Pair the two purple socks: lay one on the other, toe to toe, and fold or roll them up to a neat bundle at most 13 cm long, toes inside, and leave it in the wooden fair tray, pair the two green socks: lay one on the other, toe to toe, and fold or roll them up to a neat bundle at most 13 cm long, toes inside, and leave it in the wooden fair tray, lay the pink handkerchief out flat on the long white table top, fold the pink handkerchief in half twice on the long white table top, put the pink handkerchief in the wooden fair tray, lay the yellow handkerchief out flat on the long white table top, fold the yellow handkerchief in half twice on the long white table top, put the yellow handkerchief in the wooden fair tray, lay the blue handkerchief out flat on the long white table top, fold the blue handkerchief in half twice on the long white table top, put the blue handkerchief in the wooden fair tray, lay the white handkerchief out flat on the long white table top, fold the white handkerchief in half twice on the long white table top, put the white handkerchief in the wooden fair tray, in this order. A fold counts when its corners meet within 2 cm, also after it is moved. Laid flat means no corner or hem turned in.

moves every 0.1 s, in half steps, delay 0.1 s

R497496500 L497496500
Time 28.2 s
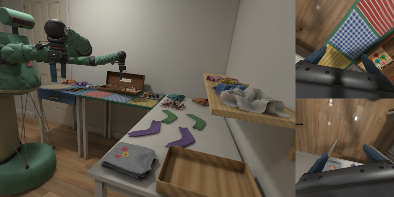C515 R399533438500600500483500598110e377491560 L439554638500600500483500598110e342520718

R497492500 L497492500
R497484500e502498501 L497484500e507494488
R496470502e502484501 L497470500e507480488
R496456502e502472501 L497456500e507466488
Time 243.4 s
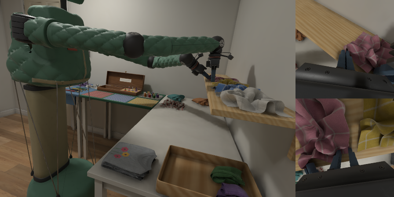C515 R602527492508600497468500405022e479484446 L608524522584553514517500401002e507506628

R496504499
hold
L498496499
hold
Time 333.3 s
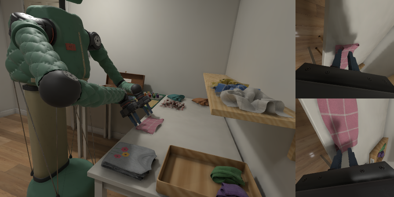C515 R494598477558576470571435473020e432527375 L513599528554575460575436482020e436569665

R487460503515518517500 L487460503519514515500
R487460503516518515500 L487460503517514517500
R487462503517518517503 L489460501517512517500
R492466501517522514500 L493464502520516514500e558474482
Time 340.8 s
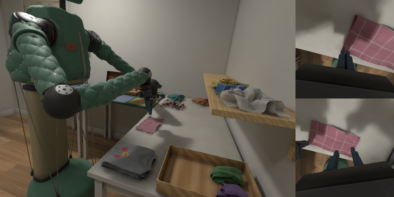C515 R508578484518598497514494401037e430540382 L513598528501600498476498403009e476548651

R508502522503524503500 L520460524492504494503
R512506530504524501500 L528460533492504494500
R512508536504522501500 L531460541494506495500
R515508543502522501500 L536458547492506494500
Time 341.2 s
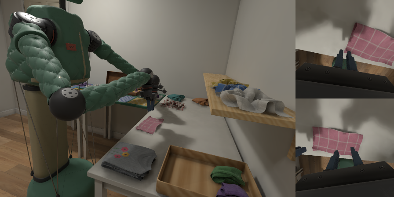C515 R510579490517599496497496400037e433544389 L518591534506600492473494404012e474542658

R519508549502524501500 L543456555492504494505
R523508557504524501500 L548456562491504495500
R525510561504522501500 L553454568491504495503
R526512567503522500500 L556452574492504494500
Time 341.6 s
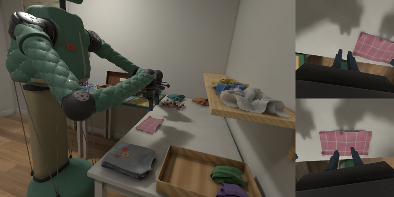C515 R515581501514599496480499402037e440548401 L528582546509599486469489406020e470532670

R525512564503522500500 L553456571492504494500
R515506543503514500500 L536468547
R504500514 L512486517
hold
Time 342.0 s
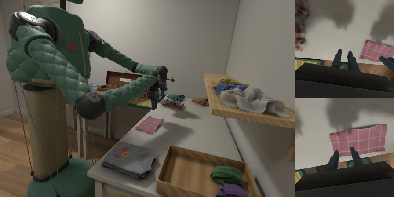C515 R519584512513599495469500405037e443551410 L538576558512598481466486407020e467525677

R498496496
hold
hold
hold
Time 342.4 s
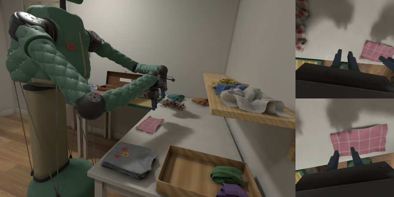C515 R519584511513599496469500405037e443551410 L538575558512598481466486407020e467525677

R499496502 L497496500
L497496500
hold
hold
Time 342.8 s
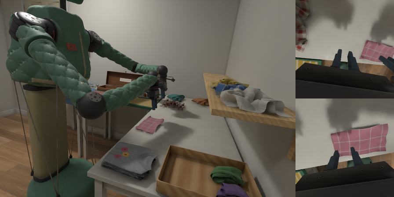C515 R519584512513599496469500405037e444551410 L538575558512598481466486407020e466525677

R503532525502506507500
R508564550503510515500
R507574555505510519500
R505560538505510517500
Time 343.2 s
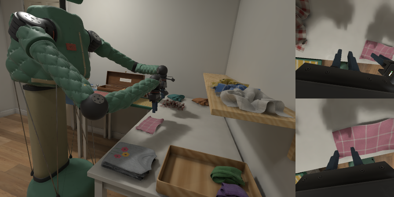C515 R521594520504600497464499407037e445555420 L538575559512598481466486407020e466525677

R501550518504506511500
R498538506
R496528499500500500500
R497520500
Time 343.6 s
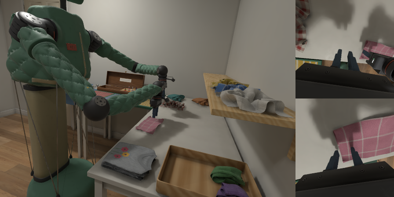C515 R521604522499600498461498408037e444559424 L538575558512598481466486407020e467525677

R500508500
hold
hold
hold
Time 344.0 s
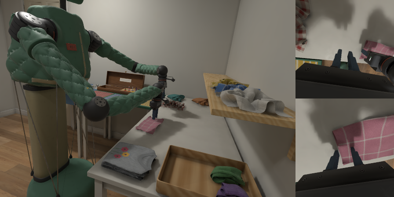C515 R522605522499600498461498408037e444559424 L538575558512598481466486407020e466525677

hold
hold
R497498497
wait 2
R496496499
hold
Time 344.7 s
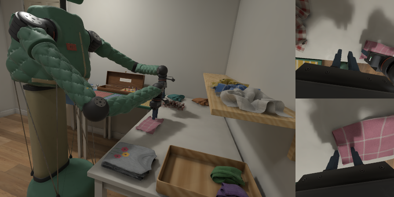C515 R522605522499600498461498408037e444559424 L538575558512598481466486407020e466525677

hold
R498498499
R498500499
R498502499
R498504499
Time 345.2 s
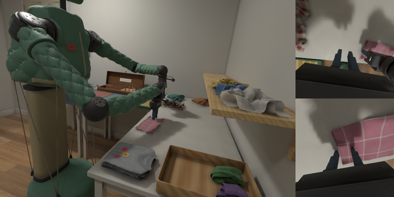C515 R521605522499600498461498408037e444559424 L538575558512598481466486407020e466525677

R498504499
R497502500
R497502497
hold
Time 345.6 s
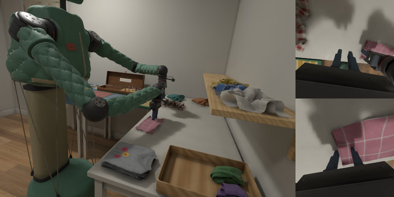C515 R521606522499600498461498408037e444559424 L537575558512598481466486407020e466525677

hold
R497502497500500500493
R497502495
R495504491500500500490
R493502489
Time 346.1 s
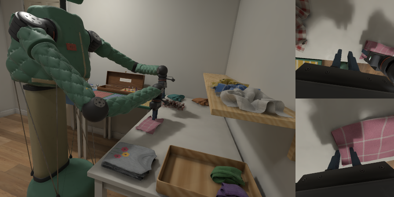C515 R521606522500600499461499408027e443559423 L538575558512598481466486407020e466525677

R492502488499500502492
R493504489
R493504489500500500496
R493502489
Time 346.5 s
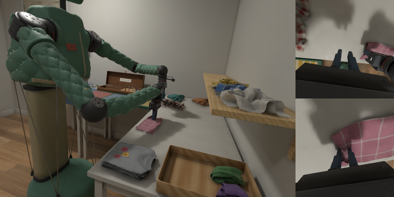C515 R521606520499600499461499408016e442560422 L538575558512598481466486407020e466525677

R495504491500500500494
R495504493
R495504493499500502497
R495502493
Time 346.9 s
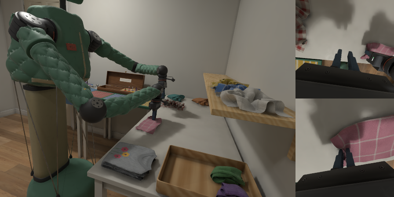C515 R520606519499600499461498408005e442560421 L538575558512598481466486407020e466525677

R497504495500500500495
R497504495
hold
hold
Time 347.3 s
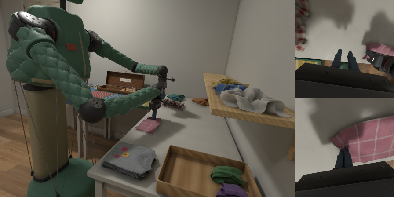C515 R520606518499600499462499408003e442560420 L538575558512598481466486407020e466525677

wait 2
R497488495501500498500
R493476489505500497500
R493470487508500496500
R493468484509500495500
R491466482512500494500
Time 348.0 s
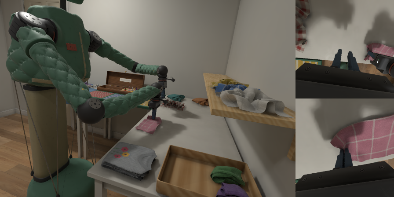C515 R519602516501600503462503408003e440559415 L538575558512598481466486407020e466525677

R489464481515500494500
R488466477518500494500
R490466474516500493500
R488472470516500493500
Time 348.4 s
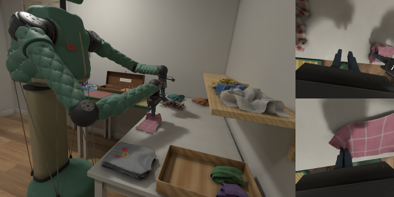C515 R517596512506599514462515409003e434560407 L538575558512598481466486407020e466525677

R488474470518500494500
R485482470519500492500
R488484467520502491500
R485486465523500490500
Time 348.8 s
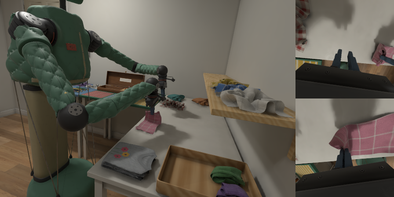C515 R515591506511596526463529412003e425562398 L538575558512598481466486407020e466525677

R485486465523500490500
R485490462523500490500
R483494463523500490500
R485498462523500490500
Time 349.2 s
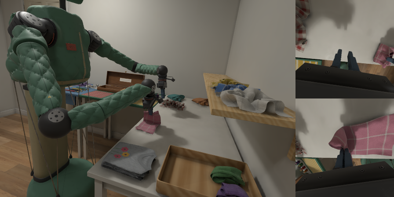C515 R513589498518589541465545418003e412566389 L537575558512598481466486407020e466525677

R483504461526500490500
R483514461527500489500
R484522459527500489500
R483530458527500489500
